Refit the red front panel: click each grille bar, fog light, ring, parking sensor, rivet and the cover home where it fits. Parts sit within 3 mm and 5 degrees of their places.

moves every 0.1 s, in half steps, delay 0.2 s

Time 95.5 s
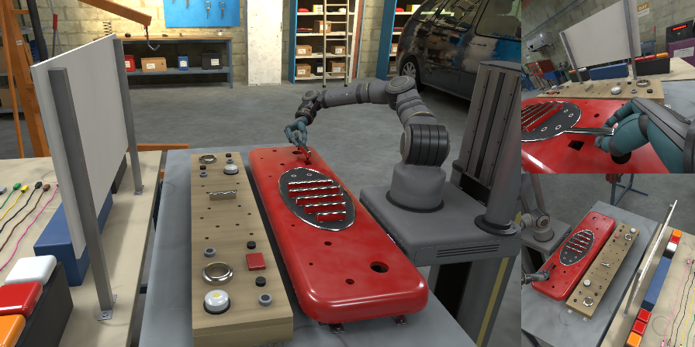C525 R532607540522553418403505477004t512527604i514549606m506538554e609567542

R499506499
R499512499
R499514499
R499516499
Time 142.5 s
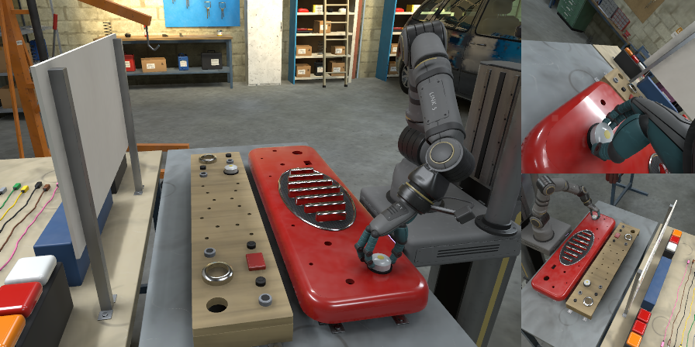C525 R556612393499600500401499483031t512517604i517560605m503561605e589524467

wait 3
R499510501t502517496i500489497m501494498
R499502501t500501500i500500501m500500501
R499498501t500499500i500501500m500501500
R499496501t500499500i500502500m500502500
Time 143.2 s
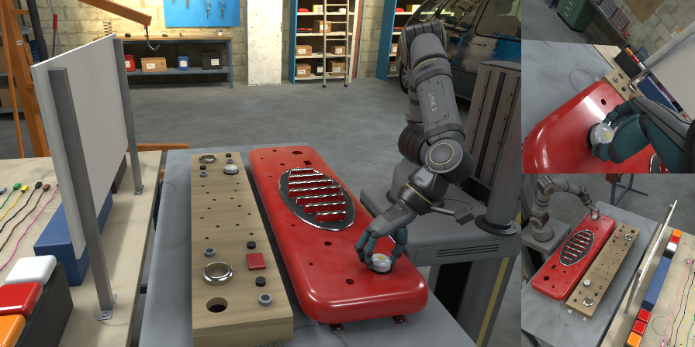C525 R556612393499600500401499483031t511516604i517559605m503561605e588524466

R499494501t500499500i500502500m500502500
R499494501t500498500i500503500m500503500
R499492501t501493500i500508500m500508500
R497490503t501498500i500503500m500503500
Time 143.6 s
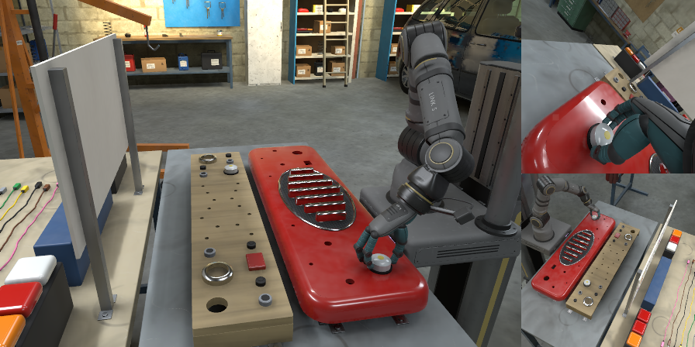C525 R556612393500600500401500483036t511513604i518562605m503563605e589524467

R498476504t501495500i500506500m501505500
R494462511t501498500
R474458542
R450468575
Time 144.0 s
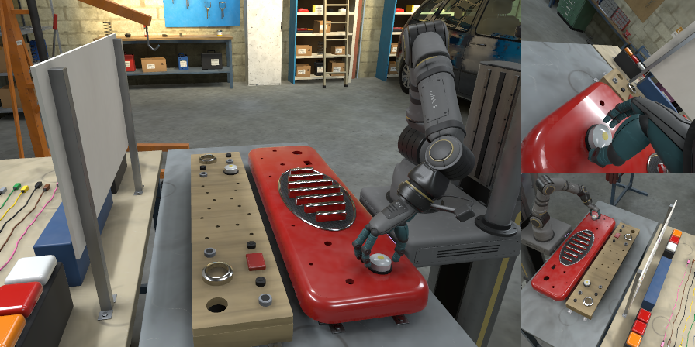C525 R556611393500600500401500483046t512509604i518567605m503568605e590523467

R428482607500502500500i500501500
R419490621500504500500
R416494627500506500500
R415496628500506500500
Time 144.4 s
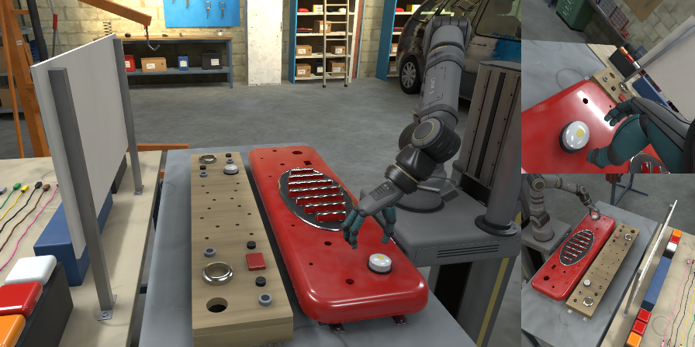C525 R549605405500600500401500484051t513508604i518571605m504571605e610521472

R415498628500508500500
R415498628500510500500
R415500628500512500500
R416500630501512501500
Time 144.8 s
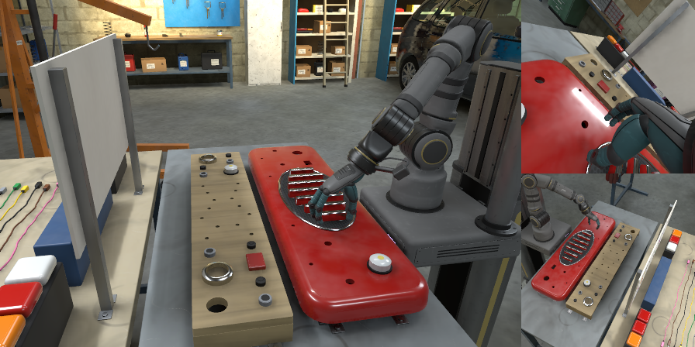C525 R535605425500600500401500487051t513508604i518571605m504571605e615521474

R416500630501514501500
R416500630501514501500
R416500630500514500500
R415500628500514500500
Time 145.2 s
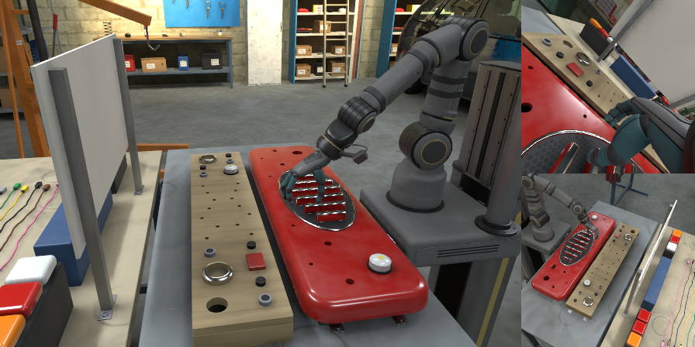C525 R522605445500600500400500494051t513507604i518571605m504571605e611521476

R416500630501512501500
R416500630501512501500
R416500630501510501500
R416498630501510501500
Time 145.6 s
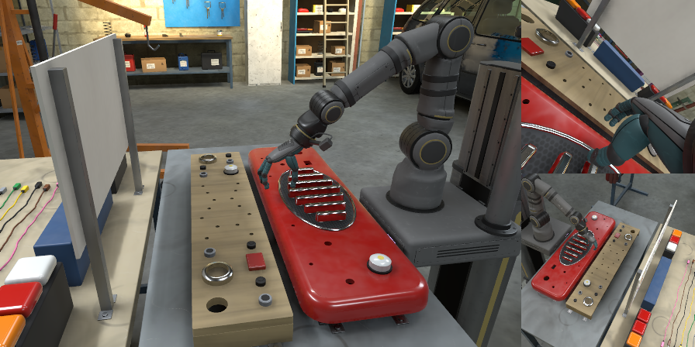C525 R511605463501600499400501501051t513507604i518571605m504571605e604520478

R415498631501510501500
R415500628
R415502628
R418502625501502501500
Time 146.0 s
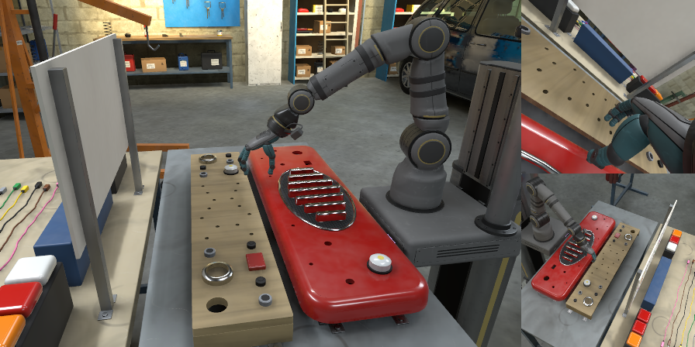C525 R496605486500600500400500507051t513507604i518571605m504571605e590522481

R425508616
R437516599
R454526568
R472530540
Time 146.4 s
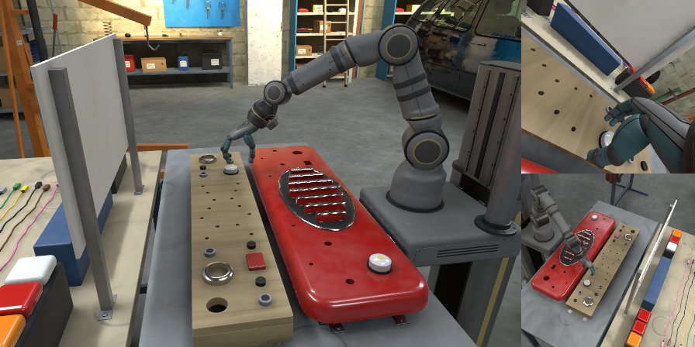C525 R483605505500600500400500508051t513507604i518571605m504571605e577528488

R487522518
hold
hold
hold
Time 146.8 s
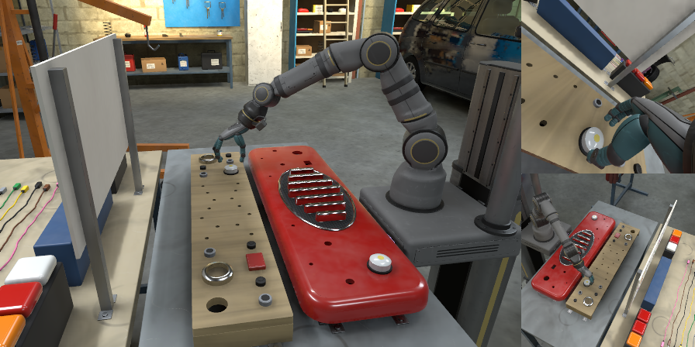C525 R478609512500600500400500508051t513507604i518571605m504571605e573531491

hold
R500500500
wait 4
R500500500
hold
hold
R500514500
R500526500499502499500
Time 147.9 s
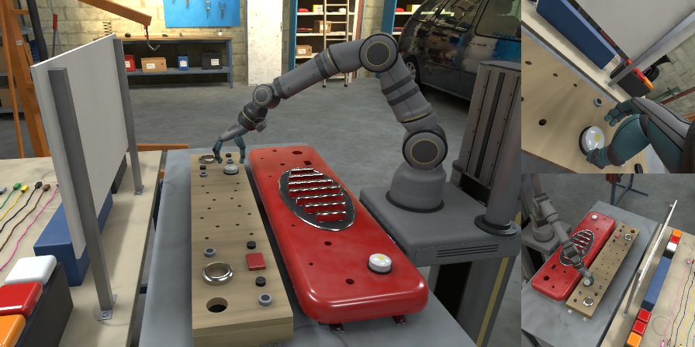C525 R478610512500600500400500508051t513507604i518571605m504571605e573530491

R501534501
R500532500
R500522500500500500500
R500512500
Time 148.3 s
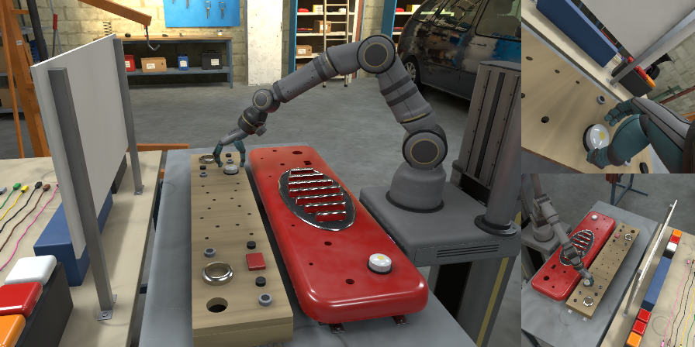C525 R479613512500600500400500509051t513507604i518571605m504571605e572531492

hold
Rt500503500i500497500m500497500
Rt500505500i500495500m500495500
Rt500505500m500495500
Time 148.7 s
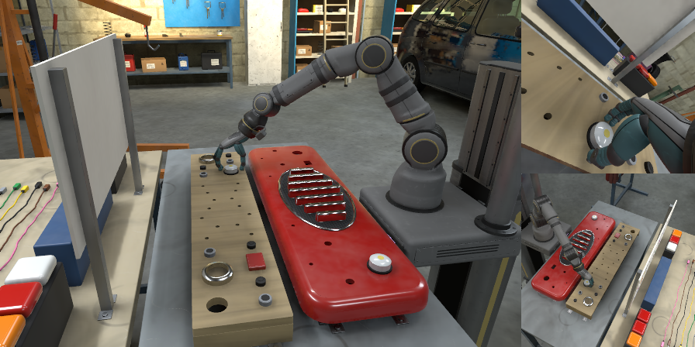C525 R479616512500600500400500509050t513508604i518571605m504570605e571532492

Rt500505500i500495500m500495500
Rt500504500i500495500m500495500
Rt500504500i500495500m500495500
Rt500504500i500495500m500495500
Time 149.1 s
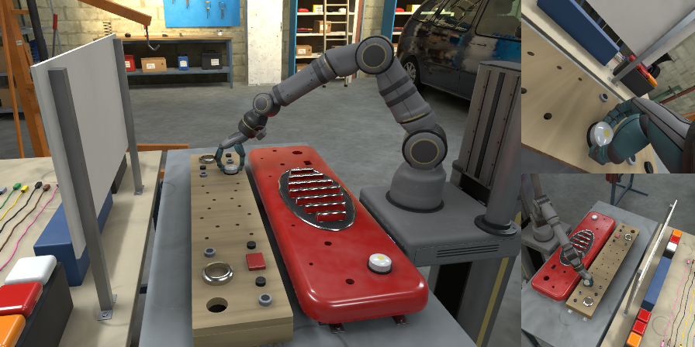C525 R479616512500600500400500509039t513513604i518565605m504565605e571532492

Rt500499500i500497500m499500500
Rt500506499i500496499m500498499
Rt501512498i500493498m500496499
Rt501517496i500490497m500494498
Rt501516497
Rt501517497i499489498m500494499
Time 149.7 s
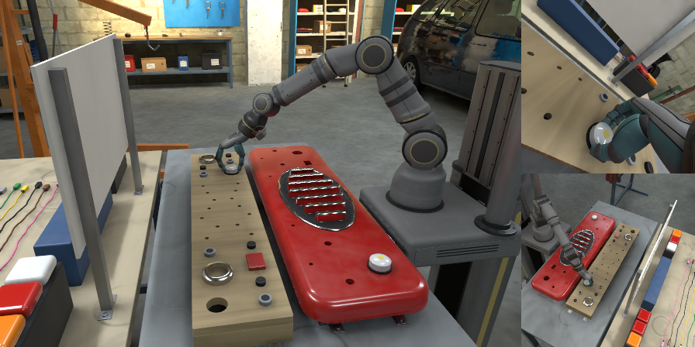C525 R479616512500600500400500509033t513516604i518561605m503562605e571532492

hold
hold
hold
hold
R499488501
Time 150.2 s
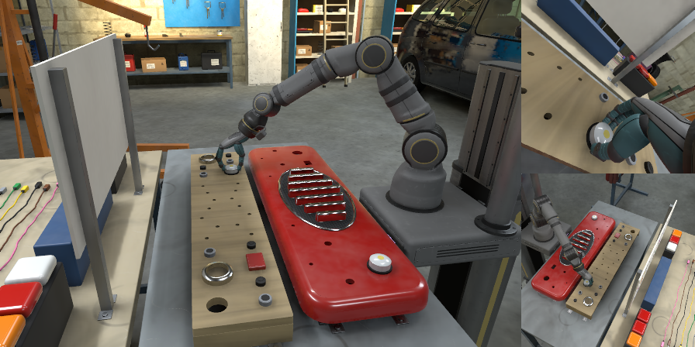C525 R479616512500600500400500509032t513516605i518561605m503561605e571532492

R499476501
R499462501
R501454501
R513450507
R529452516
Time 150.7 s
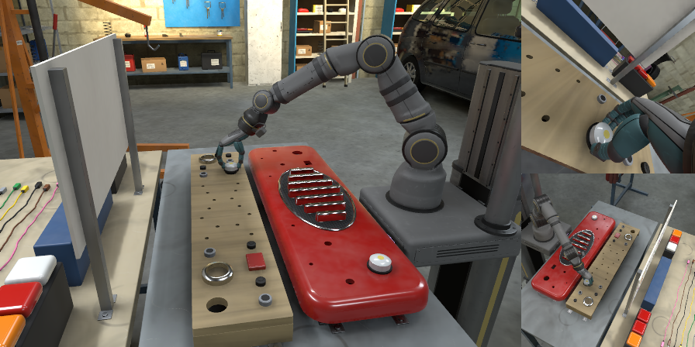C525 R479613513500600500400500509032t513516605i518561605m503561606e572531492

R561462535500494500500
R589474553500490500500
R612488568500482500500
R623494574500476500500
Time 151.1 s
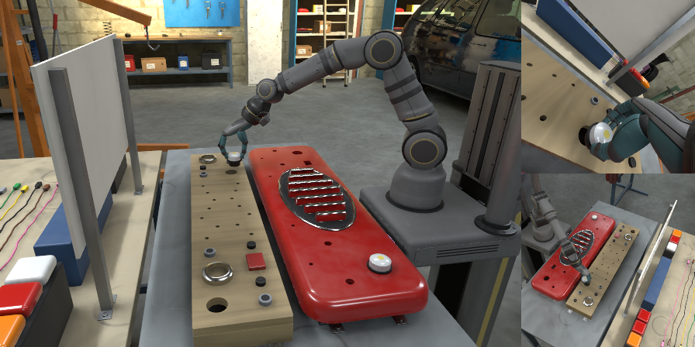C525 R482605515500600500400500509032t513516605i518561605m503561606e577528491

R627498575500472500500
R628498577500470500500m501493498
R628500577499474499500
R625500577499480499500
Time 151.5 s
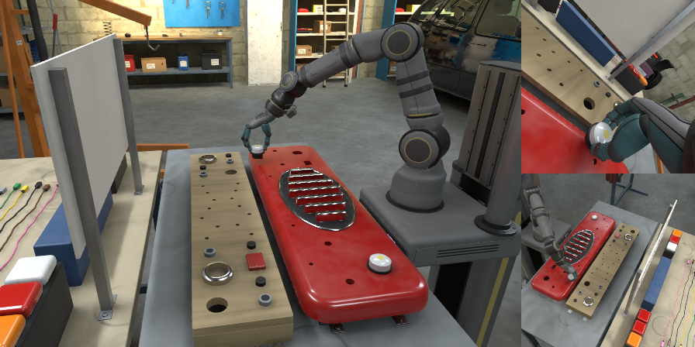C525 R501604526500600500400500497032t513516605i518561605m503561606e588524493

R617502571499488499500
R602500560
R577504546
R550506530
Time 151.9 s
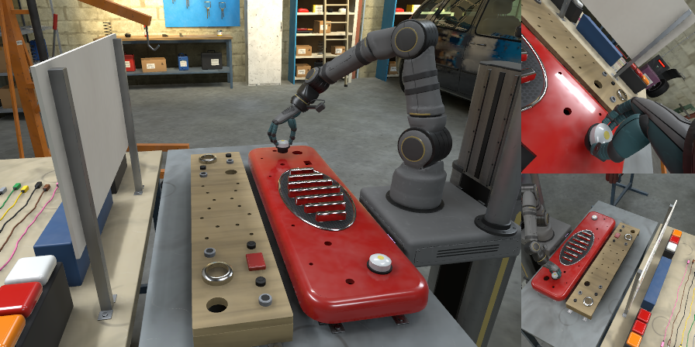C525 R521604537499600500401500485032t513516605i518560605m503562606e594523493

R526508516
hold
hold
hold
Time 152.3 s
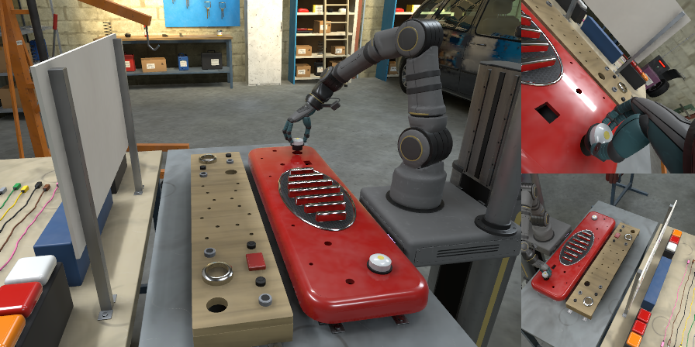C525 R531605543500600500401500484032t513516605i518560605m503562606e596523493

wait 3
R497502500
R494506500
R494510500500498500500
R494514500
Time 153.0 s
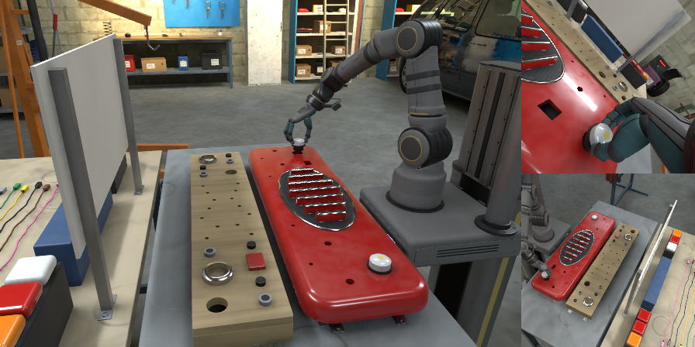C525 R532605544500600500401500484032t513516605i518560605m503562606e596523493

R497514500
R497514500t500516496i499491498
R497514500
R497514500
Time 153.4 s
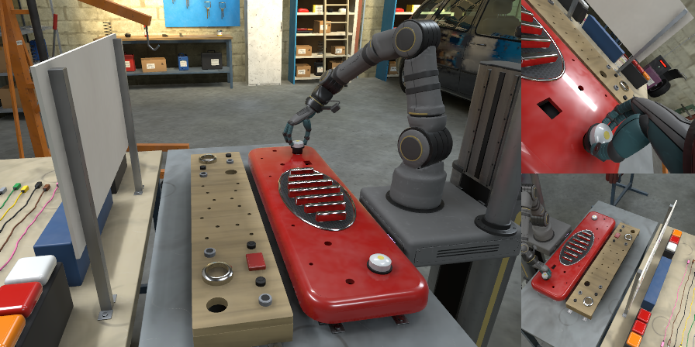C525 R531607544500600500401500483032t513516605i518560605m503562606e595523495

R499516499
R500516500
R500516500
hold
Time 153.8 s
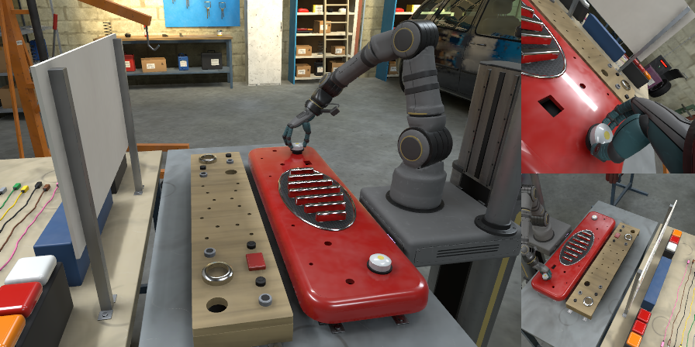C525 R531610544500600500401500483032t512516604i517560605m503562606e595524496

hold
hold
R499504501
R499508501t501525493i500485496m501490496
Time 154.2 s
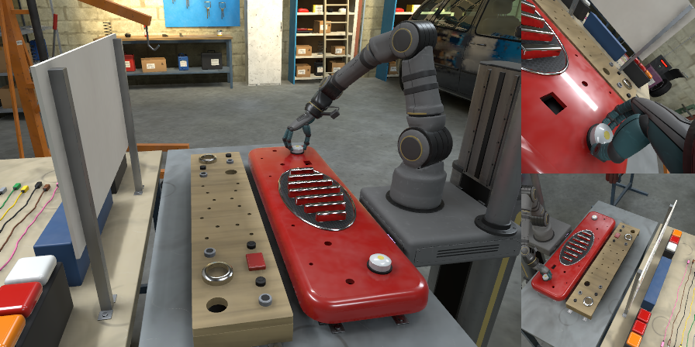C525 R531611544500600500401500483032t512516604i517560605m503562606e594524496

R499514501t502531489i500481494m501488495
R497518500t502532489
R499520499t503533488i499481494m500487496
R499522499
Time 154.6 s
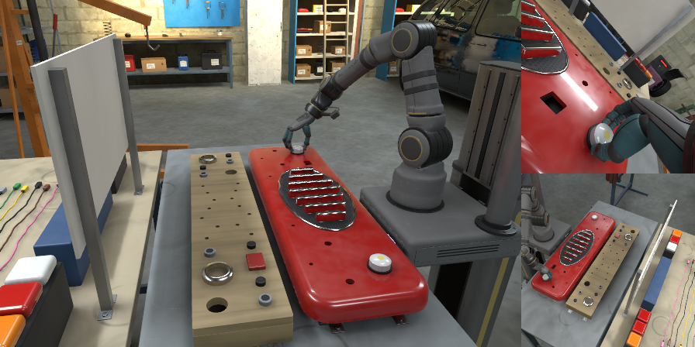C525 R531612544500600500401500483031t512516604i518559605m504561605e594524497

hold
R499520501i498480493m501488497
hold
hold
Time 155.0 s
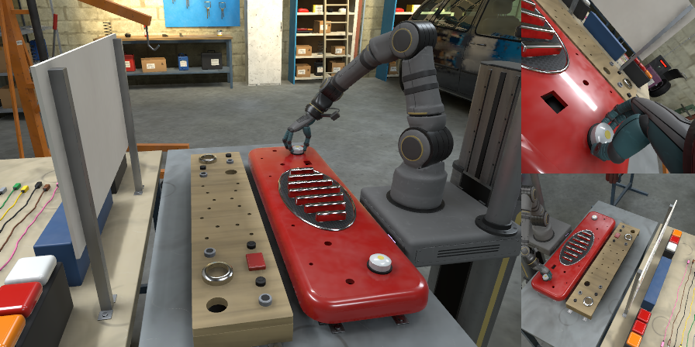C525 R531612544499600500401499484030t512517604i519559605m503561604e594524497

R499512501t503526493i499485496m500491498
R499504501t501509499i500495499m500497500
R499500501t500499500i500501500m500501500
R499498501t500499500i500501500
R499496501t500499500i500502500m500502500
Rt500499500i500502500m500502500
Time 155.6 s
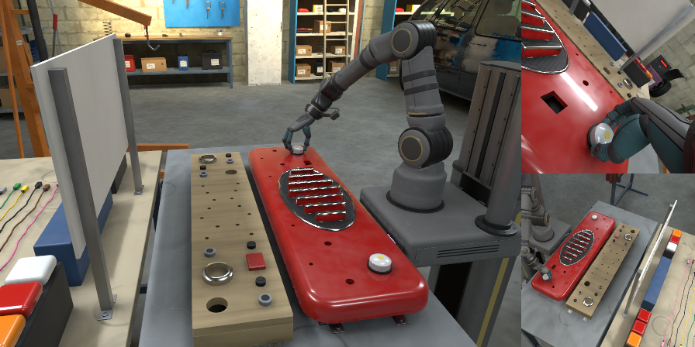C525 R531612544500600500401500483033t512515604i518559605m503561605e594524497

R499494501t500495500i500506500m500506500
R499492499t500497500i500504500m500504500
R499478499t500493500i500509500m500508500
R492464497t500490500i500512501m501512501
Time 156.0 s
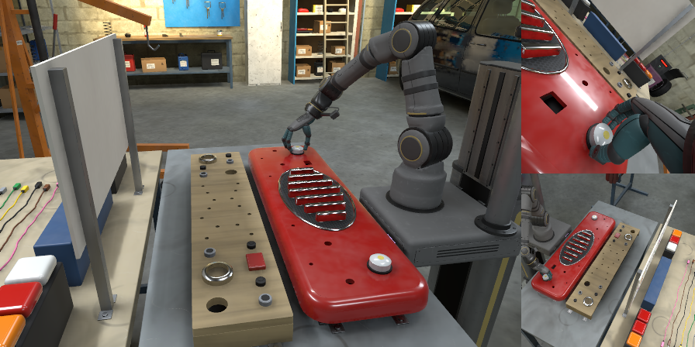C525 R531612544500600500401500483041t512511604i518564605m503566605e594524496

R459462495500502500500t500488500i500514500m501513501
R420468491500504500500m500508500
R384482486500508500500
R367492483500514500500e455518529
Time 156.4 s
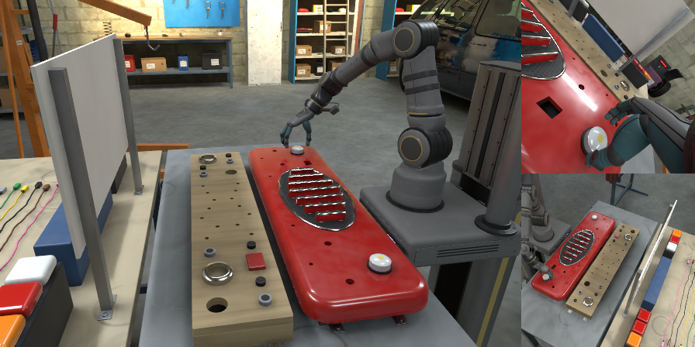C525 R530607544500600500401500484063t512502605i518577606m504577606e595523495

R360498481500520500500
R359500480501524501500
R358500481501526501500
R356500480501528501500
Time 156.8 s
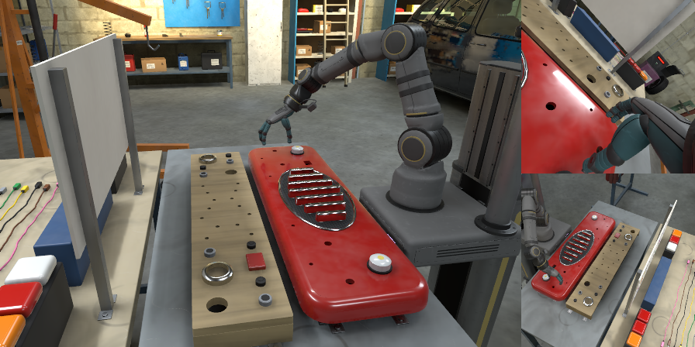C525 R511605541501600500401501490071t512497604i518581605m503581605e588526499

R355500481501528501500
R355500481501526501500
R358502481501520501500
R363506481501516501500
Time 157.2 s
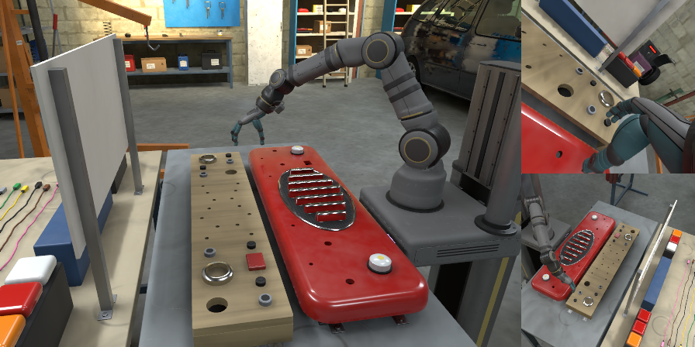C525 R486605538501600500400501506071t512497604i518581605m503581605e572534501

R379518483
R401530486
R434536491
R463536496
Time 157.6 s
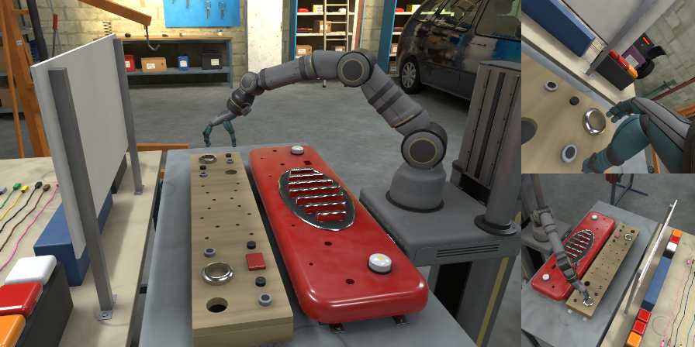C525 R465606536501600500401501514071t512497604i518581605m503581605e558546500

hold
R496514501
hold
hold
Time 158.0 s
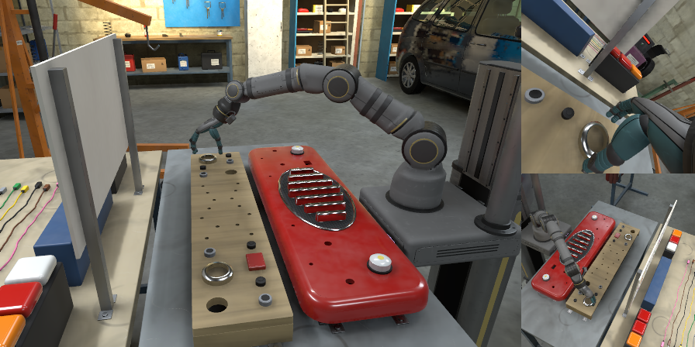C525 R458612535501600500401501515071t512497604i518581605m503581605e554551501

hold
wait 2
R500512500
R499524501
R499532501
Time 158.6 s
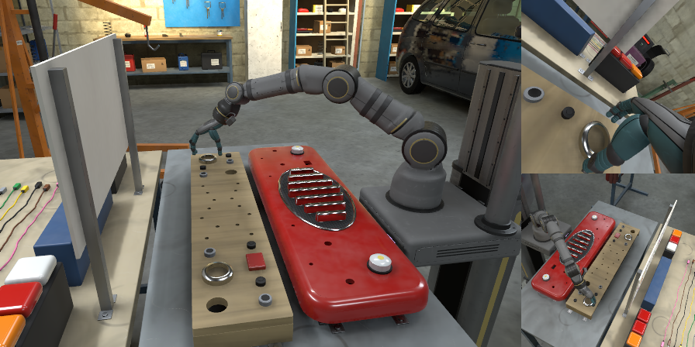C525 R458612535500600500401500515071t512497604i518581605m503581605e554552501

R499530501
R500520500
hold
hold
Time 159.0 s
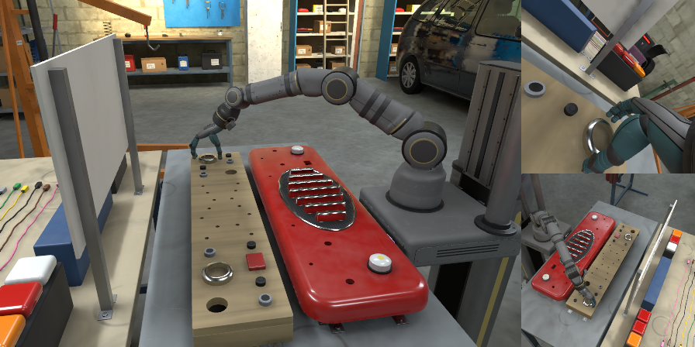C525 R458616535500600500401500515071t512497604i518581605m503581605e553553501

Rt500503500i500496500m500497500
Rt500505500i500494500m500494500
Ri500494500
Rt500505500i500494500m500494500
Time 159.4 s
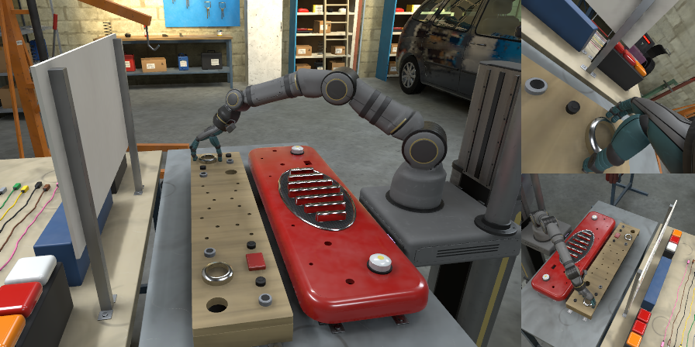C525 R458617535500600500401500515068t512499605i518579605m503580605e553553502

Rt500505500i500494500m500495500
Rt500505500i500494500m500495500
Rt500504500i500495500m500495500
Rt500499500i499500500m500495500
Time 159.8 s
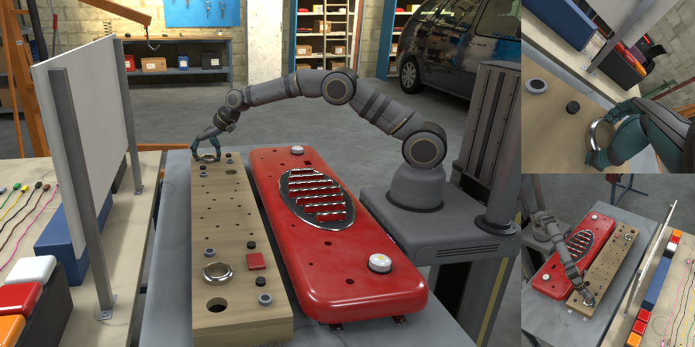C525 R458617535500600500401500515055t512505605i518571605m503574605e553553502

Rm500495500
Rt501506500i500496500m500499500
Rt501515499i500492499m500499500
Rt501520499i500488499m500497500
Rm501495500
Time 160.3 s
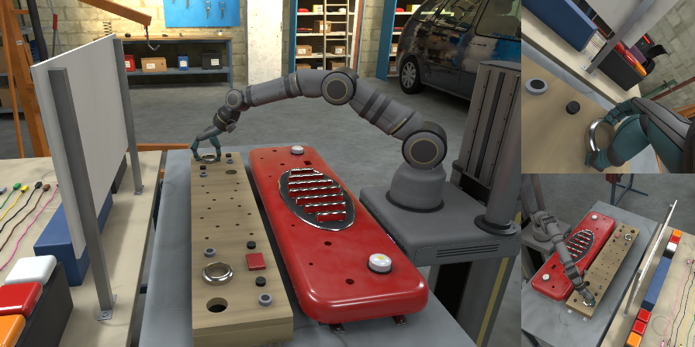C525 R458617535500600500401500515052t513505604i518569605m503571605e553553502

R500502500t500518498i500488499m501493499
hold
hold
R500490500
R503474500
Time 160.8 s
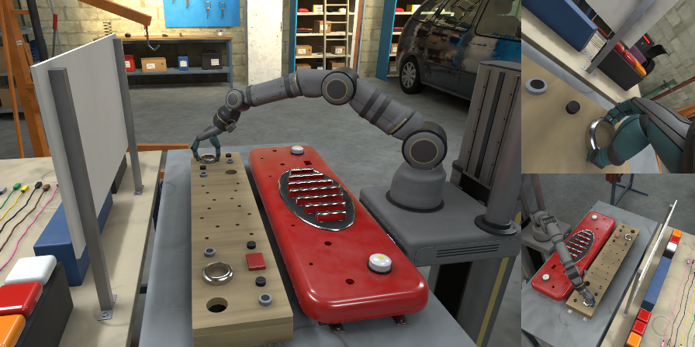C525 R458617535500600500401500515050t512507605i518569605m504571605e553553502

R516448502
R537430504
R575436509
R609452513
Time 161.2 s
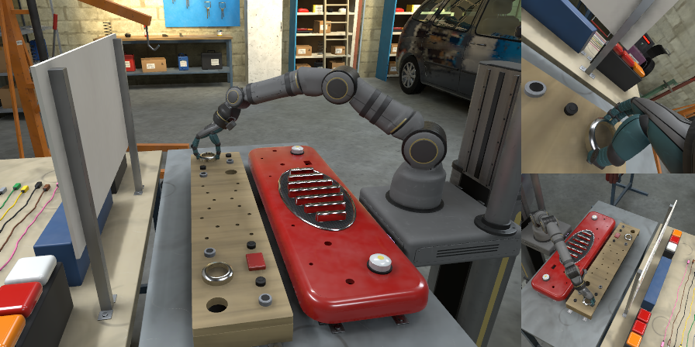C525 R459613535500600500401500515050t512507604i519568605m504571605e556549501

R634474516
R644488518t502518498i499488499
R648496516
R650500518
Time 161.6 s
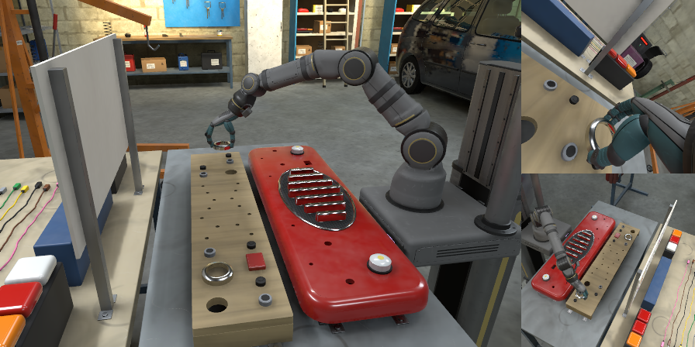C525 R475605537500600500401500515050t512507604i519568605m504571605e570535500

R650500518
R651502519
R648502519499500499500
R645502519
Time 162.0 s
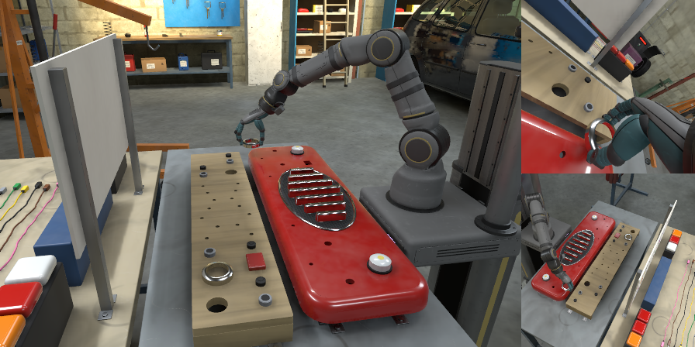C525 R499605540499600500401499515050t513507605i518568605m504571605e586526496

R634502516
R616504514
R585508511
R555512508
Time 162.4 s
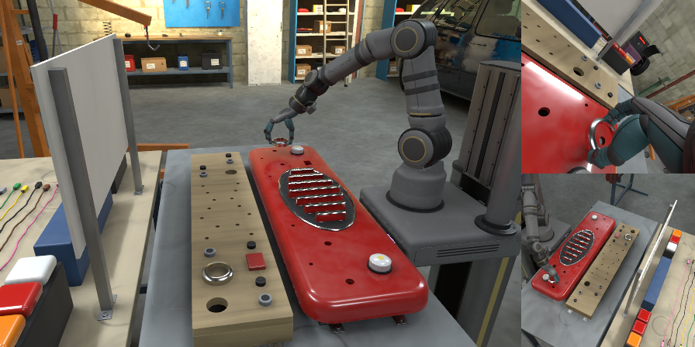C525 R519605542499600500401499515050t513507605i518568605m504571605e594523492

R528512504
hold
hold
hold
